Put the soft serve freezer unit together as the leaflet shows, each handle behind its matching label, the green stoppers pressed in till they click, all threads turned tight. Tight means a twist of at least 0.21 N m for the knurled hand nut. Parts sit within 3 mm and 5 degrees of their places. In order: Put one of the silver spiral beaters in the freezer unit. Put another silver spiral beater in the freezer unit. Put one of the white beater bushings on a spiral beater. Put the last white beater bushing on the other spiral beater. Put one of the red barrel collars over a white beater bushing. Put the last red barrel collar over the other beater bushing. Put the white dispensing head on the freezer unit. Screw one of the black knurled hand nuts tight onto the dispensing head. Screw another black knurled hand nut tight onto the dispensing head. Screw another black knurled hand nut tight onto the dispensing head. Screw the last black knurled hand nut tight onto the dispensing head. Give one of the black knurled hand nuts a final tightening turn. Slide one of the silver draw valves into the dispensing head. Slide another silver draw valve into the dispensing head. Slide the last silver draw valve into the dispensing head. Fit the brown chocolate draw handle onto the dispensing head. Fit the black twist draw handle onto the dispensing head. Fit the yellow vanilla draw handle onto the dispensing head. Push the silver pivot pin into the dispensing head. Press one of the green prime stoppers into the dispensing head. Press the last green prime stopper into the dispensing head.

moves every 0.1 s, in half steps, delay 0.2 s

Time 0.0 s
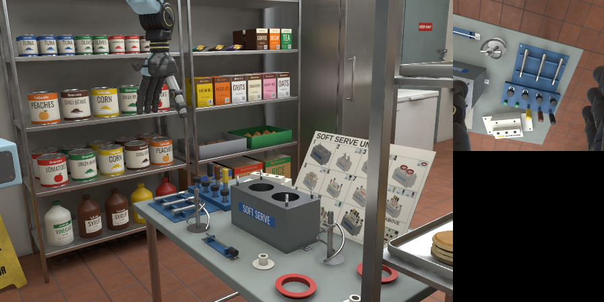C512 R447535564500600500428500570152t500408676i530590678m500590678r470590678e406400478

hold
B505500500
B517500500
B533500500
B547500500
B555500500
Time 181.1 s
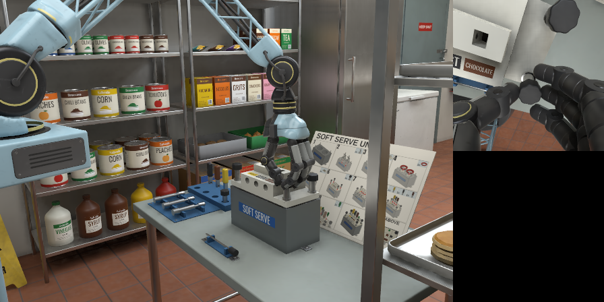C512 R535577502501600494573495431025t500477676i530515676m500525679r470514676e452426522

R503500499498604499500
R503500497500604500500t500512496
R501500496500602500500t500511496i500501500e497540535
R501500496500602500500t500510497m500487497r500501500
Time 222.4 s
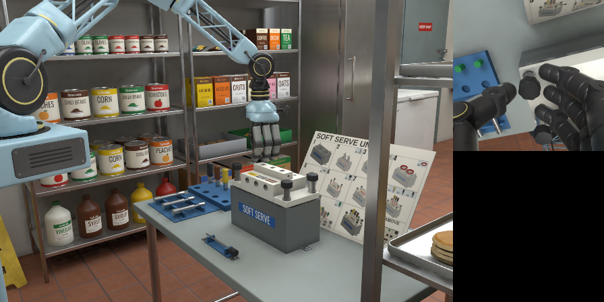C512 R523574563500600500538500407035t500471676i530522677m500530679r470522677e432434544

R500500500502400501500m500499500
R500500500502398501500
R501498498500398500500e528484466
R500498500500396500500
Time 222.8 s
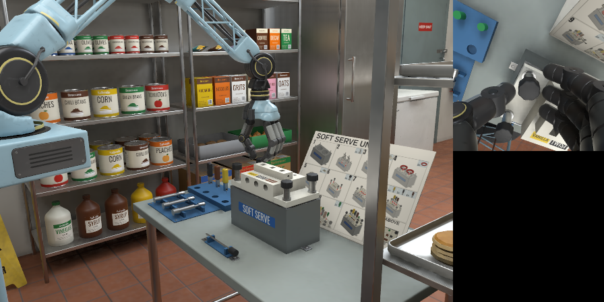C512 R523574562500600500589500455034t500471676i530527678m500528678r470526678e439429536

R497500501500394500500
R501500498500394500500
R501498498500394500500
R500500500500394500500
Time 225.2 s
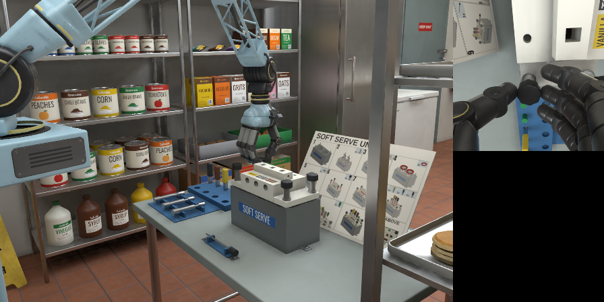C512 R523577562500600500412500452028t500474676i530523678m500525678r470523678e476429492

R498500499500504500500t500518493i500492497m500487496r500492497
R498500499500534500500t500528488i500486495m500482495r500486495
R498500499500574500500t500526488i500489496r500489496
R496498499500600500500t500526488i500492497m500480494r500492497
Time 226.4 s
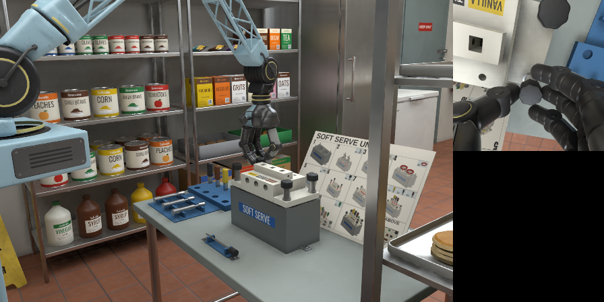C512 R523577562500600500437499578025t500478675i530512675m500526679r470512675e464425507

R498500506500612500500t500513495
R498500506498610499500t500515494
R500500504498608499500i500499500r500499500e461508551
R500500504500608500500t500516494m500487496
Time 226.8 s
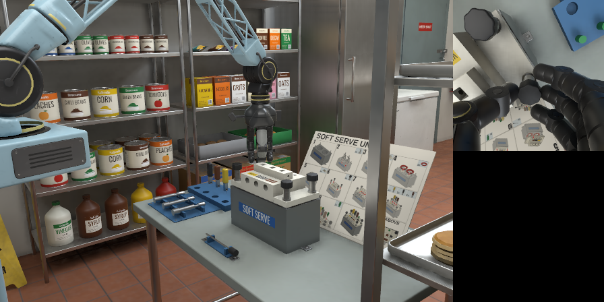C512 R523577562500600501511499599026t500476676i530514676m500525679r470514676e457424515

R500500504500608500500
R500500504500608500500
R502500505498608499500t500515495
R503500503500608500500t500514495i500501500m500488496r500501500e462518547
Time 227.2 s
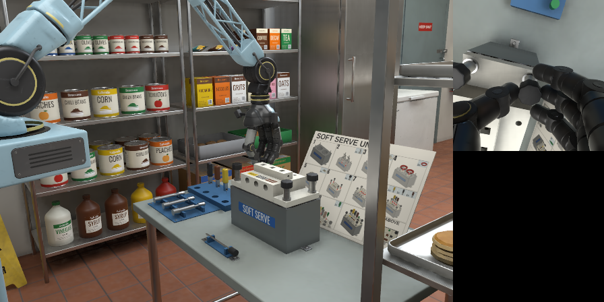C512 R523577562500600500576500565025t500476676i530513676m500525679r470514676e450426524

R503500503500608500500
R503500503500606500500
R503498503498604499500
R504500501498604499500t500515495i500499500m500486496r500499500
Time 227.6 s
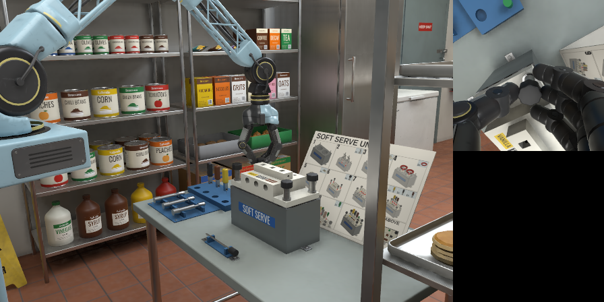C512 R522577562500600500600501494026t500477676i530514676m500525679r470514676e443429533

R502500501500604500500
R503498499500602500500
R503498499500600500500
R503500499498598499500t500512495i500501500m500486496r500501500e468530539
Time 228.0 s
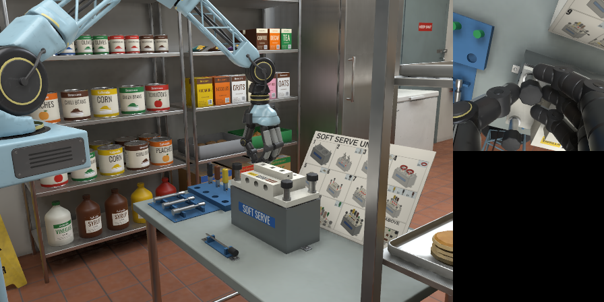C512 R522577563500600500570500429025t500478676i530514676m500526679r470514676e437433541

R501500498500598500500t500510496m500488497
R501500498500598500500t500509497i500502501r500502501
R499500497500598500500m500487497e465540540
R499500497500596500500t500510496
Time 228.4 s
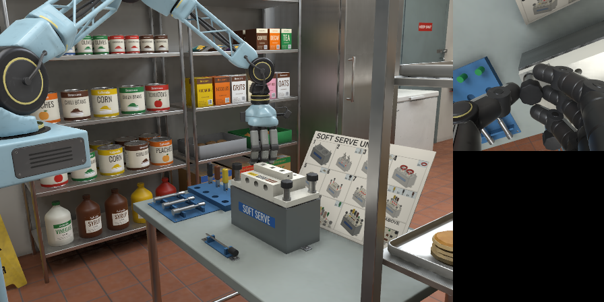C512 R523577563500600500508500400026t500478676i530514676m500527679r470514676e431439548

R498498499500580500500t500507498m500492498
R498498499500546500500t500501500i500499500m500499500r500499500
R498494499500500500500t500500499i500500499m500501500r500500499
R496486500500450500500t500500499m500501500e502482490
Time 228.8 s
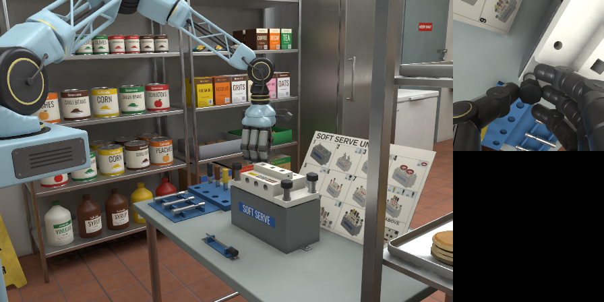C512 R523577562500600500445500416026t500477676i530515676m500526679r470515676e425445554

R498480499500418500500t500500499i500502500m500501500r500502500e512466475
R501486498500404500500t500499500m500502500e533448453
R503494497500402500500t500496500i500505500m500505499r500505500e542448448
R503498497500402500500t500495500i500509501m500504499r500509501
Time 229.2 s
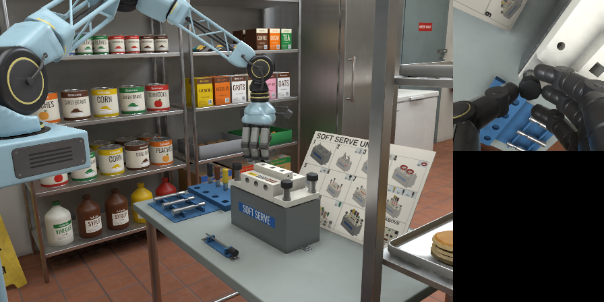C512 R522575563500600500467500405029t500475676i530515676m500527679r470515676e426443553

R500498500500402500500i500509501m500501499r500509501
R497498501500402500500i500507502m500498500r500507502
R500498500500402500500m500497500
R501500498500400500500i500502501m500497500
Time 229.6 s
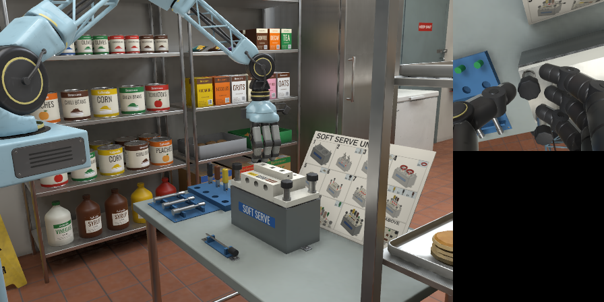C512 R523574562500600500536500407037t500471676i530523677m500531678r470523677e433434543

R500500500502400501500
R500498500502400501500i500501500r500501500
R501498498500398500500
R500500500500396500500e526486465
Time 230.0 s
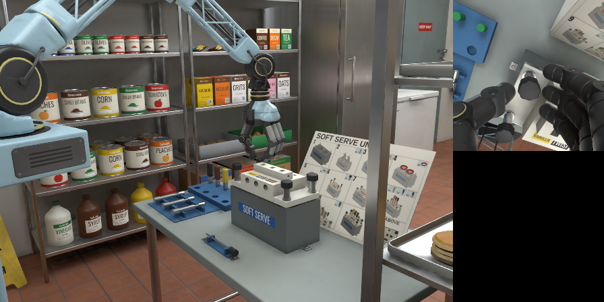C512 R523574562500600500588500453034t500470676i530526678m500528678r470527678e439429535

R498500499500394500500
R500500500500394500500
R501498498500394500500
R501500498500394500500
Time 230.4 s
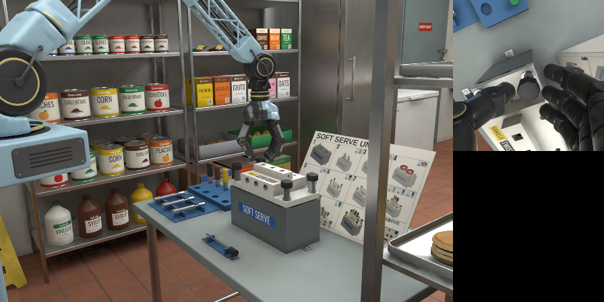C512 R523574562500600500597500525034t500470676i530527678m500528678r470527678e445426528

R500500500500394500500
R500500500500394500500
R500498500499394502500
R501498498499396502500
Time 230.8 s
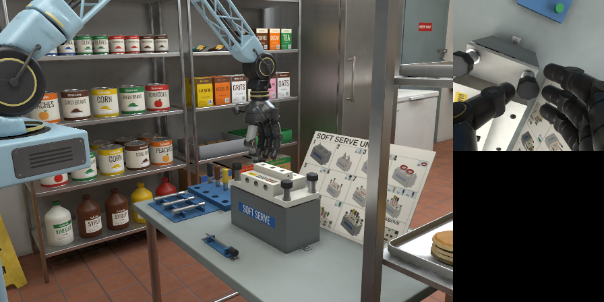C512 R523574562501600500552500585034t500470676i530527678m500528678r470528678e452423519

R501500498500396500500
R500500500502394501500e532502463
R500500500502394501500
R500500500500394500500
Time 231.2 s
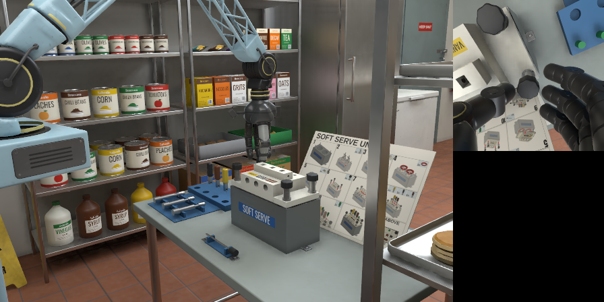C512 R523574562500600500480500598034t500470676i530527678m500528678r470528678e459423510

R500500500500394500500
R500502500500394500500
R501512498500394500500
R501520498500400500500t500501500i500499500m500498500r500499500
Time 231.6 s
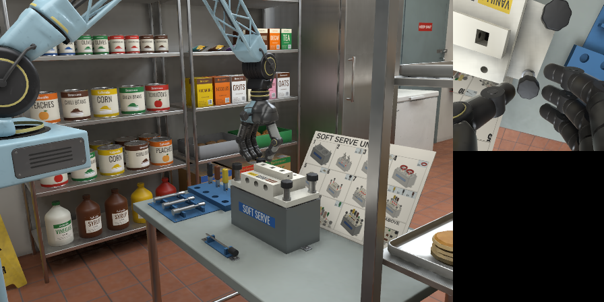C512 R523574562500600500418500557034t500470676i530527678m500528678r470528678e465424502

R500518500499434502500t500505500i500495500m500495500r500495500
R499510502500472500500t500508500i500492500m500492500r500492500
Rt500510500i500490500m500499500r500490500
Rt500503499i500499500m500497499r500499500
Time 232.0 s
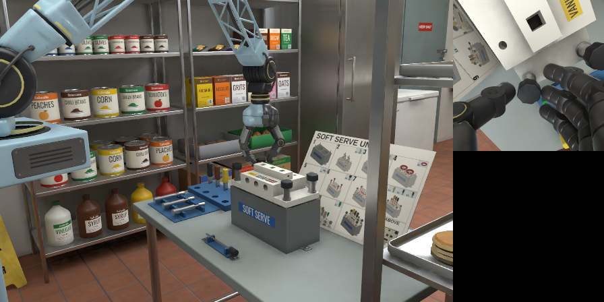C512 R523577562500600500400500494031t500472676i530526678m500526678r470526678e473427496

Rt500513495i500497498m500491497r500496498
Rt500522490i500492496m500484495r500492496
R498500499500506500500t500526487i500489495m500482494r500489495
R498500499500538500500t500527487i500490496m500479493r500490496
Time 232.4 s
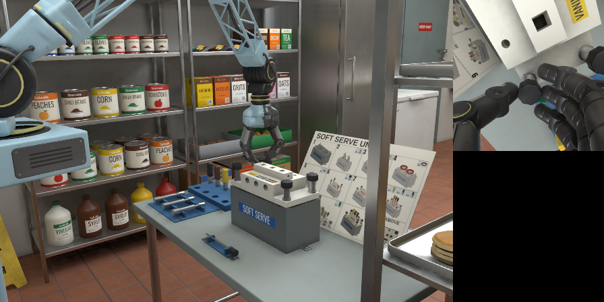C512 R523577562500600500400500492026t500476676i530519678m500526679r470520678e473428496

R496500500500574500500t500526488i500494498r500494498
R493498502500598500500t500525489m500478493
R493498502500604500500
R494498504500604500500
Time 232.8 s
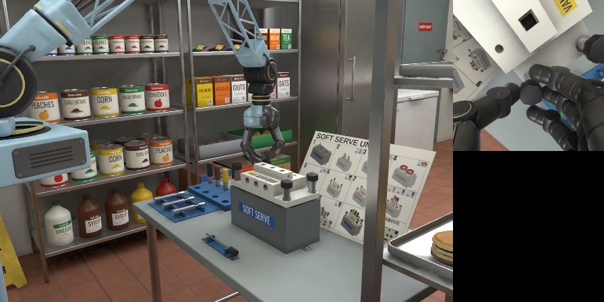C512 R524578562500600500401500517024t500478674i530508673m500526678r470508673e471427498

R494498504500604500500e460492549
R493498506500606500500
R495498507499606497500
R495498507498604499500
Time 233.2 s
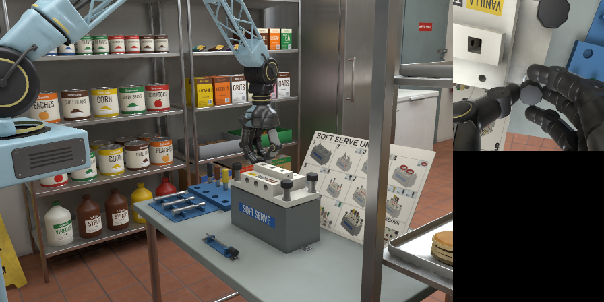C512 R523578562499600500438499578024t500479675i530507672m500526678r470507673e465425506

R496498509498604499500
R497498507500604500500
R499498508501604498500
R499498508500606500500
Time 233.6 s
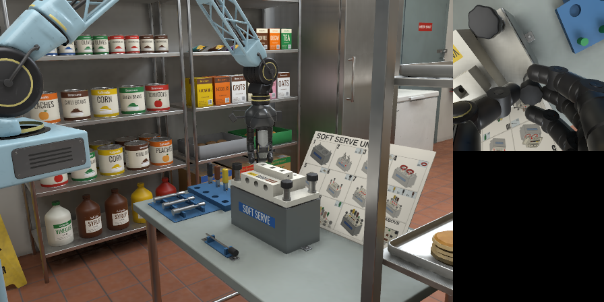C512 R523578561499600500506500600024t500478675i530507672m500526678r470507673e458425514

R502498507498606499500
R503498508498606499500
R503498508498604499500
R504498506500596500500e465514544
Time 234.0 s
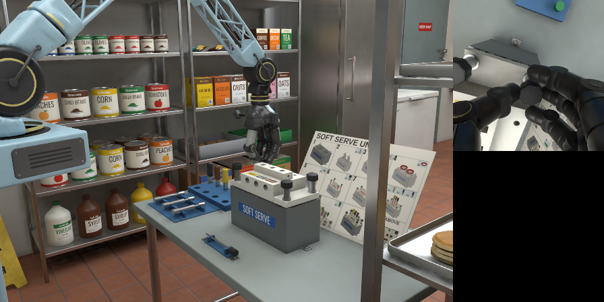C512 R522578561500600500571500570024t500478675i530507672m500526678r470507673e451426522

R504498506500588500500
R504498506500582500500
R505498504500578500500
R507498505501562498500
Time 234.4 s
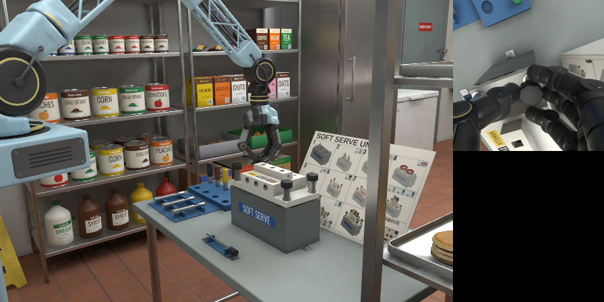C512 R522578562500600500599500511025t500479675i530507672m500526679r470507673e445428530

R507498503498544499500m500476492
R507498503500532500500
R500500500500492500500
R502500501
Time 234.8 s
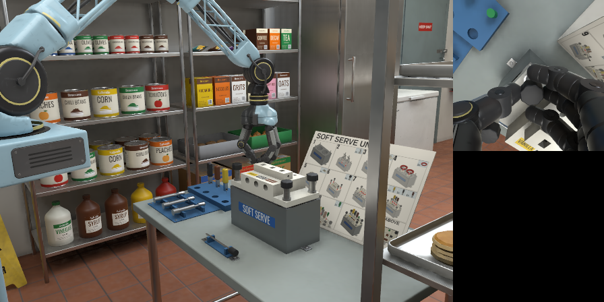C512 R522578562500600500595500469024t500480675i530507672m500527679r470507673e441430535

Ri500499500m500473491r500499500
hold
hold
R504500500502514501500
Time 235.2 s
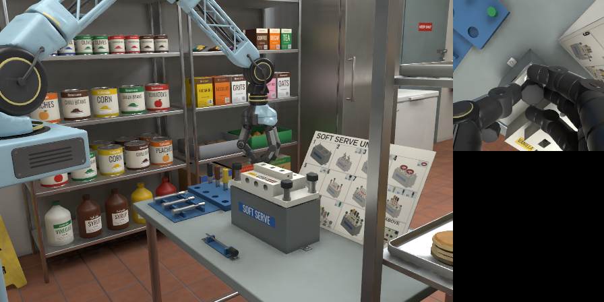C512 R522578562500600500596500473024t500481674i530507672m500528679r470507673e441430535

R504500501502526501500
R504500501500532500500
R504500501500532500500
R504500501500522500500
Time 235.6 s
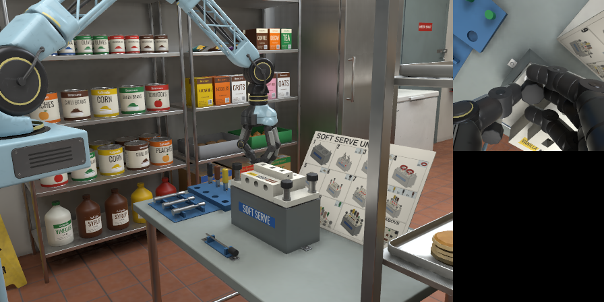C512 R522578562500600500594500465024t500481674i530506672m500528679r470506672e440430535

hold
hold
R506498502t500517493m500478493
Rt500506498m500492498
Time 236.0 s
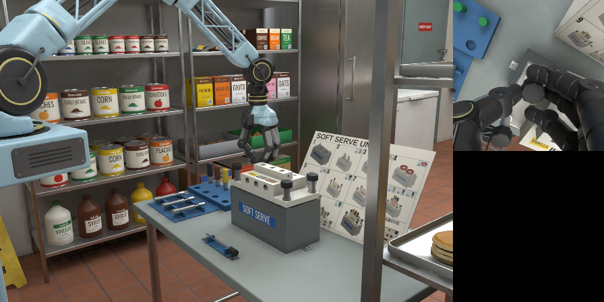C512 R521578562500600500588500452024t500481674i530506672m500528679r470506672e439431537

Rt500499500m500500501
R506498502i500501500m500501500r500501500
Rt500500499i500502500r500502500
Rt500500499m500501499
Rt500498499i500504500m500503499r500504500
R503496499t500493500i500512502m500505499r500512502
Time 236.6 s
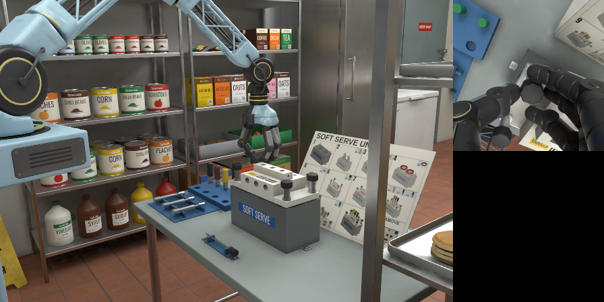C512 R522578562500600500588500452029t500478675i530507672m500530680r470507672e439431537

R501480498500496500500t500488501i500519504m500507499r500519504
R500466500500486500500t500495501i500512504m500499499r500512504
R498466499500454500500t500496501i500510503m500499500r500510503
R496478499500422500500i500506502m500498500r500506502
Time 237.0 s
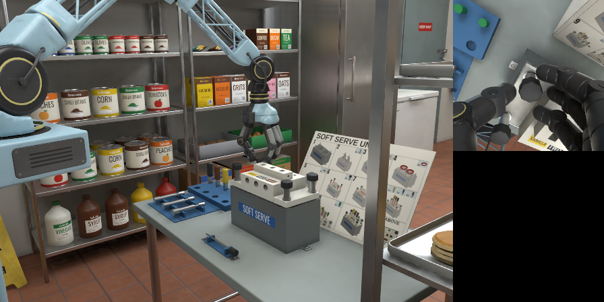C512 R522575562500600500588500453042t500470675i530521675m500535678r470521675e439430536

R496486494500402500500m500498500
R494488493502396501500i500503501
R490488492500396500500m500497500e523476457
R488490491500396500500m500497500r500501500e520478460
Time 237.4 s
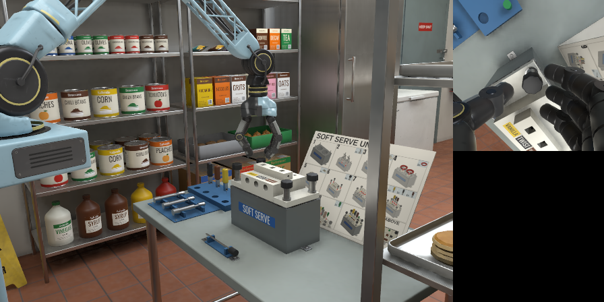C512 R521571562500600500600500507041t500469676i530528678m500533678r470528678e441424529

R485492490499396502500
R482494485499396502500
R481496484500396500500
R477500482500396500500
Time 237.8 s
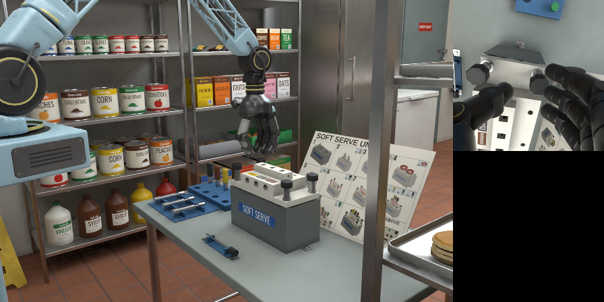C512 R519569560500600500568500573038t500468676i530529678m500530678r470529678e445419520

R477500482500396500500
R478502481499396502500
R479502483499394502500
R478502485500396500500
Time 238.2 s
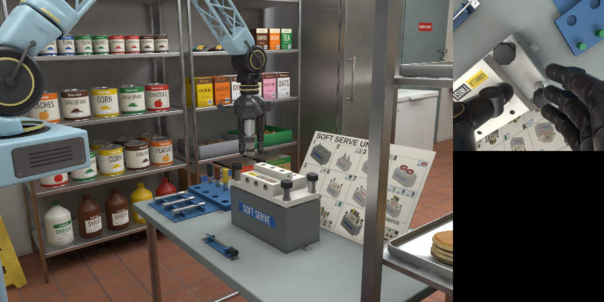C512 R514569556500600500500500600038t500468676i530529678m500529678r470529678e450415510

R478502485500396500500
R479502483500396500500e519492458
R479502483499396502500e519494458
R479502483499400502500
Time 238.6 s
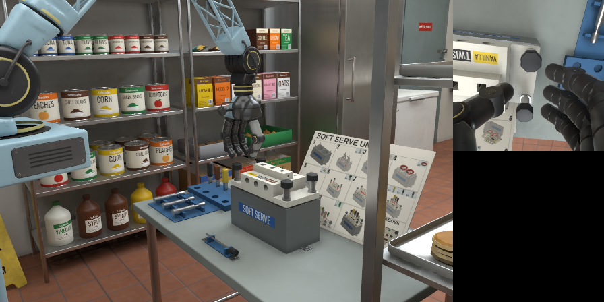C512 R509569553500600500432501573038t500468676i530529678m500529678r470529678e454413501

R482500486500412500500
R485502488500426500500
R490500492500448500500
R493502495499466502500
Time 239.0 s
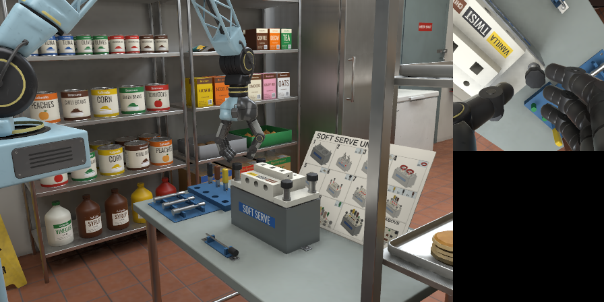C512 R505570550501600500401501514038t500468676i530529678m500529678r470529678e458412493

R496500499500484500500
hold
hold
hold
